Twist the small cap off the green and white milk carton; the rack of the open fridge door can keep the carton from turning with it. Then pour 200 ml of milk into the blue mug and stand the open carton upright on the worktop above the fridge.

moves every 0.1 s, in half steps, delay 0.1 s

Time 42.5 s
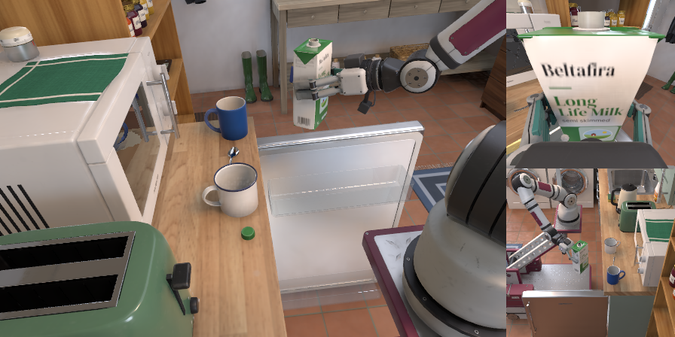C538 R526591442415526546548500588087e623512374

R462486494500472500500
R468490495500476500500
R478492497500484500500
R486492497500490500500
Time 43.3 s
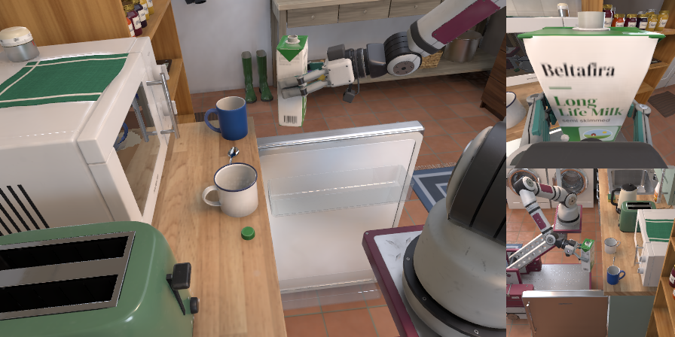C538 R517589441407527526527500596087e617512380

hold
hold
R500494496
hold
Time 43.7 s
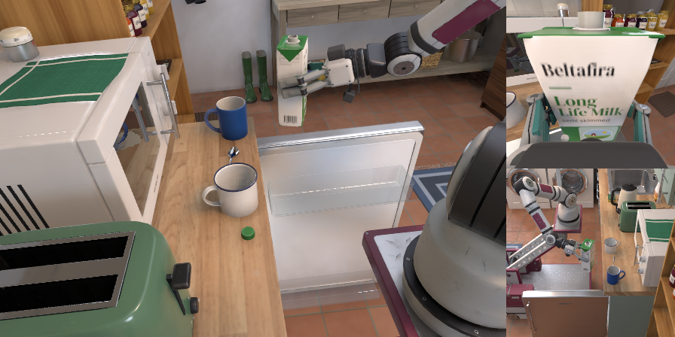C538 R517589441407527526527500596087e617512380

hold
hold
R500496500500500498500
R498498500498500494500
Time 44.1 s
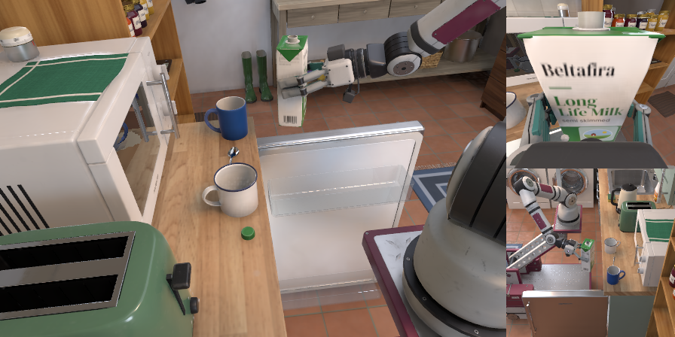C538 R517589441407527526527500596087e617512379

R496500500497500486500
R494502500495500480500
R492504500493500474500
R490508500491500468500
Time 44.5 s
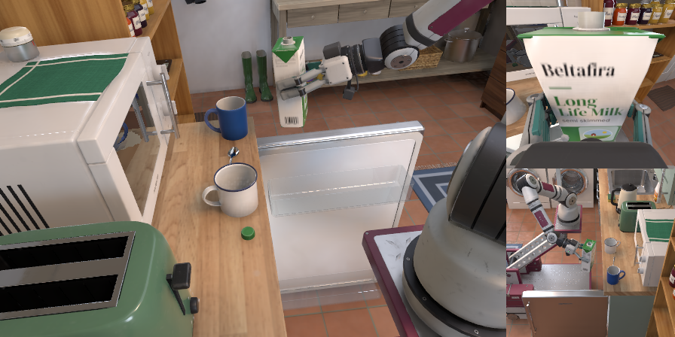C538 R516590442410536525527500596087e612507379

R488508501490500466500
R488508501490500464500
R490506502492500464500
R490506502491500466500
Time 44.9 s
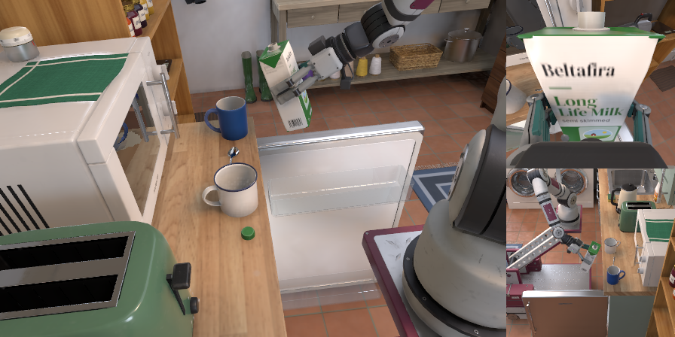C538 R513593442424562520526500597087e588492376

R490506504491502466500
R490506502492502464500e410478490
R492506502492500464500e414486492
R494508502491500466500e416494494
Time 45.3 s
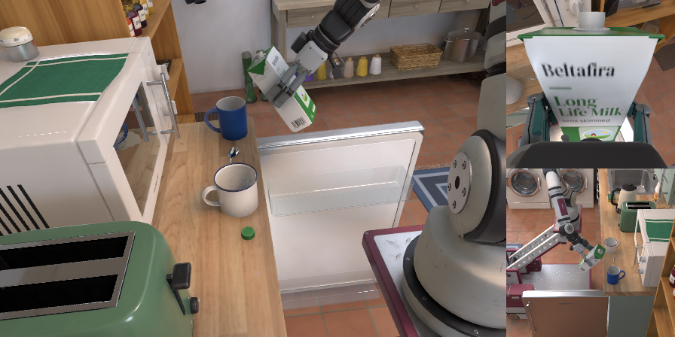C538 R510596443442580516527500596087e569487374

R494508502491500468500e416498494
R496506500491500470500e414502494
R496506500493500470500
R496508500493500470500e418512496
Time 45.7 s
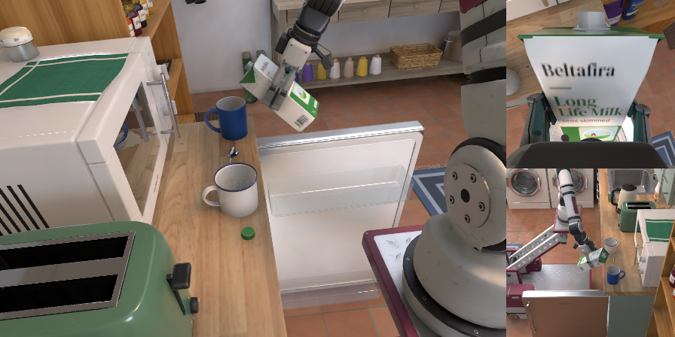C538 R509598443462592510526501596087e552487372

R496510502491500470500e414518498
R496508502493500470500e418522498
R498508500495502472500e428524497
R498506500495500476500e434526497
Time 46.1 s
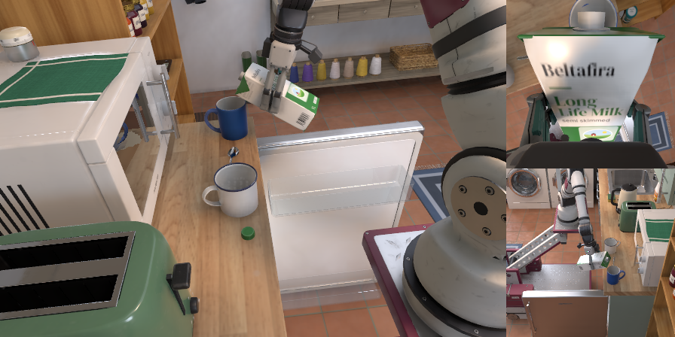C538 R507601444483598505527500596087e535491371

R498502500495500482500
R500498500497500488500
hold
Re488504497
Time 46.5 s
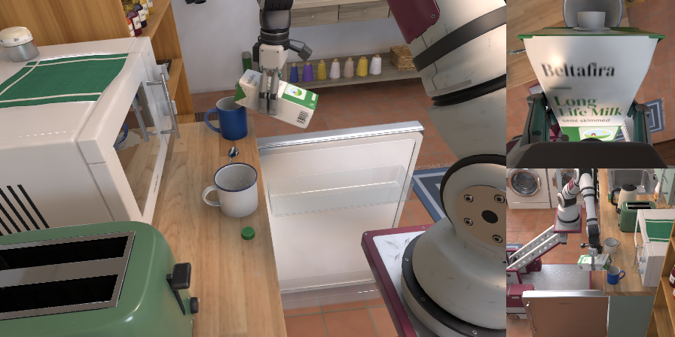C538 R507603444494600502527500596087e529495371

hold
R500494496500500498500
hold
hold
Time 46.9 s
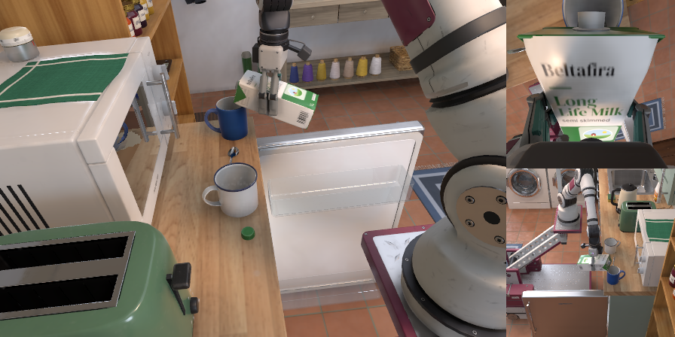C538 R507603444494600502527500596087e528495371

hold
hold
R502492498
hold
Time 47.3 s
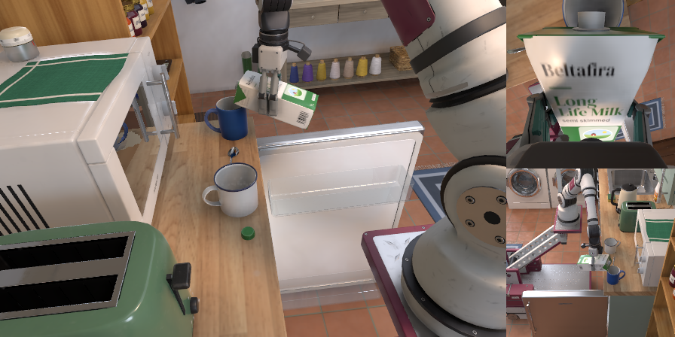C538 R507603444494600502527500596087e528495371

hold
hold
hold
hold
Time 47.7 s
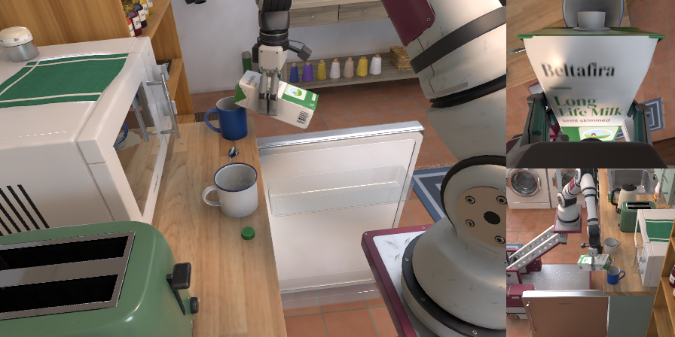C538 R507603444494600502527500596087e528495371

hold
hold
hold
hold
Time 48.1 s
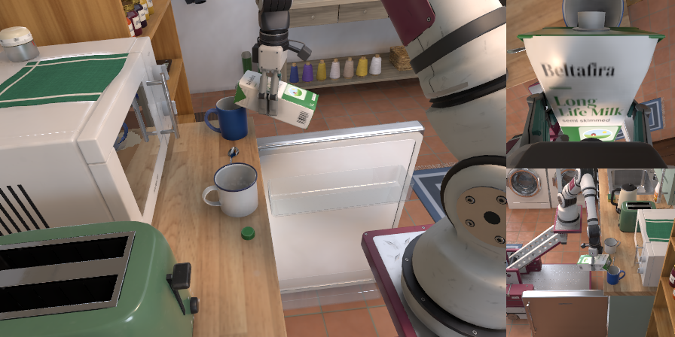C538 R507603444494600502527500596087e528495371

hold
hold
hold
hold
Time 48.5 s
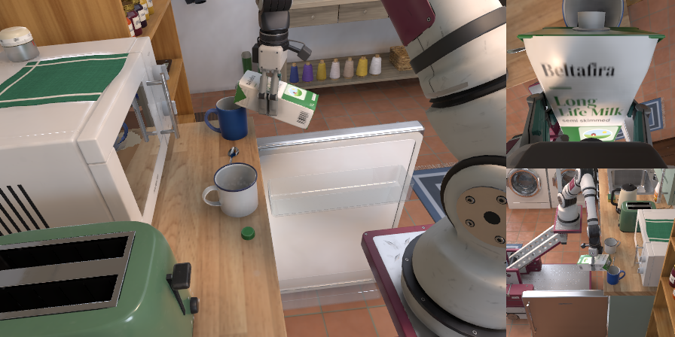C538 R507603444494600502527500596087e528495371

R502484498497500488500
R502478498493500478500e452520492
R500476498493500474500e440526487
R500478498495500476500e444528490
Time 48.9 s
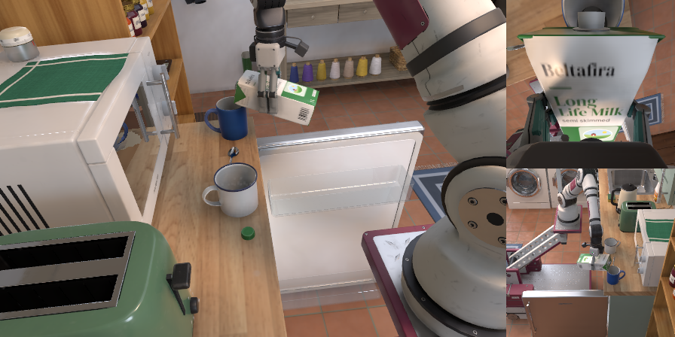C538 R507601444504600498527500596087e520498370

R502478498495500476500e446532492
R502480498493500476500e450534494
R500484498e468522495
R502490498498500494500
